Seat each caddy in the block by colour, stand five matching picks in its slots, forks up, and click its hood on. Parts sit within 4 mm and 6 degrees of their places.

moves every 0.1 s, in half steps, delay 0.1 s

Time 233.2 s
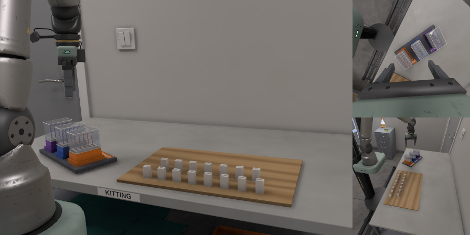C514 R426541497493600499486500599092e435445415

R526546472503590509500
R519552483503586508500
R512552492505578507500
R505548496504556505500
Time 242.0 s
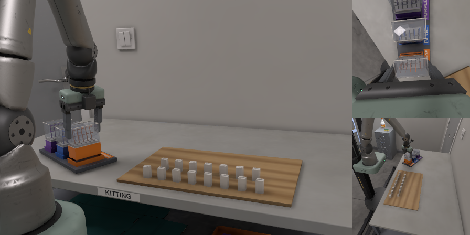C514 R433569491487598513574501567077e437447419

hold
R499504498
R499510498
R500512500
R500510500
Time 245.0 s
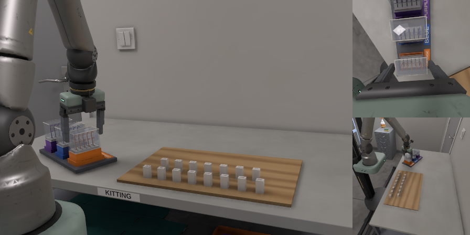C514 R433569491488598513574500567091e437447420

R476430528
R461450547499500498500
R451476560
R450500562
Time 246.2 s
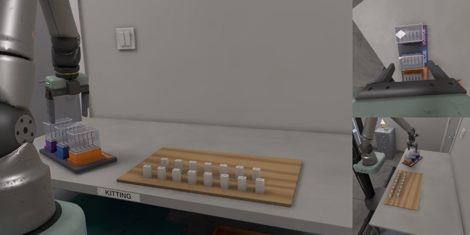C514 R419561507488598513574500567091e434450427

hold
R500502500
R500514500500502500500
R500530500
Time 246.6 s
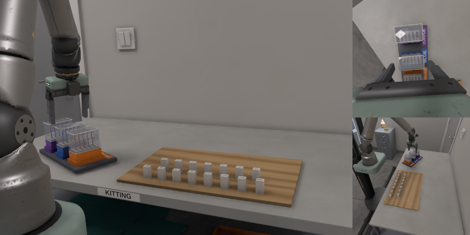C514 R419562507488598513575500567091e434450427

R500540500
R500542500
R500534500
R500524500
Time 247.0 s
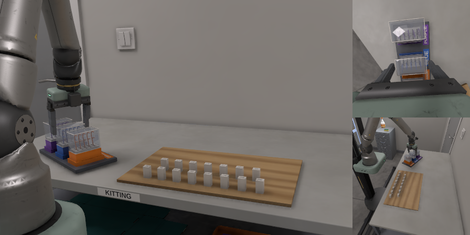C514 R419570507489598513575500566091e435452432

R499512498
hold
R500500500
hold
R500500500500500500482
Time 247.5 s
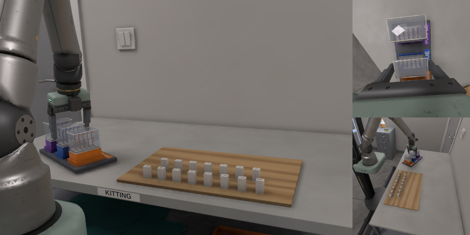C514 R419573507489598513575500566091e435453434

hold
hold
hold
R500498500
R500490500
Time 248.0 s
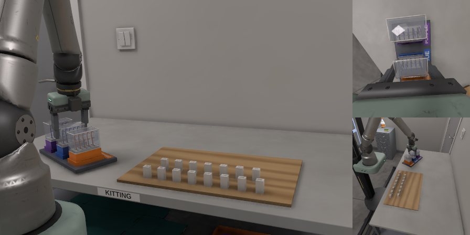C514 R419573507489598513575500566077e435453434

R500478500
R500470500
R500470500
R500474500
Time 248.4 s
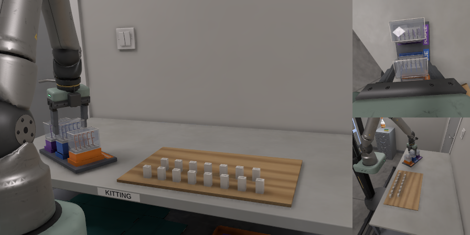C514 R419569507489598513575500566077e435452431

R500482500497500499500
R499492503488500491500
R497500503478500480500
R496504506469500471500
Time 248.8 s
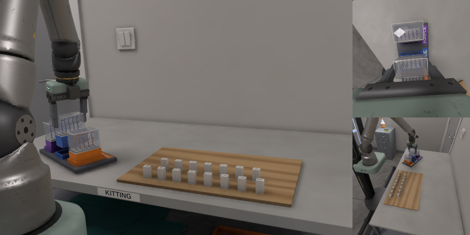C514 R419565507491599509575500566077e434451431

R496502506460500465500
R496502506457500462500
R496502506460500463500
R496500506463500466500
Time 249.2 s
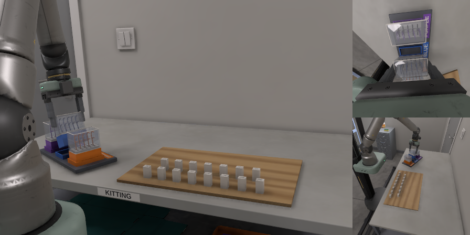C514 R418565508516597482575500566077e426459445

R497498503466500469500
R496498501475500477500
R498498501483500489500
R503496501492504507500
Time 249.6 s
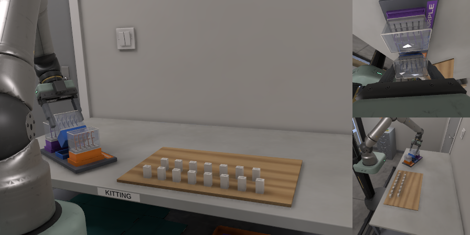C514 R417565509537584459575499566077e418471457

R504496501495508523500
R506492498496514537500
R506490500495516546500
R509488501497518552500
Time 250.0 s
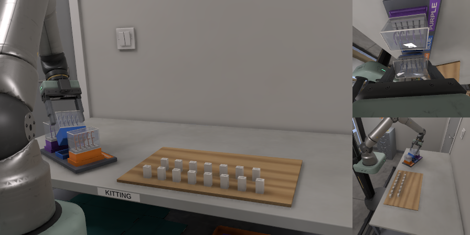C514 R417564509521586453578514561077e423472459

R507488502497518552500
R507486502499516545500
R505488502499512539500
R503492501499510528500
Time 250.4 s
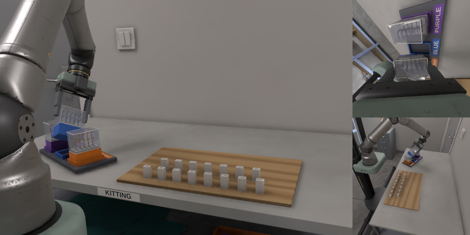C514 R419561509483585451574544551077e438471458

R502496499501506515500
R499498498508500497500
R499502496516494480500
R495504493524492466500
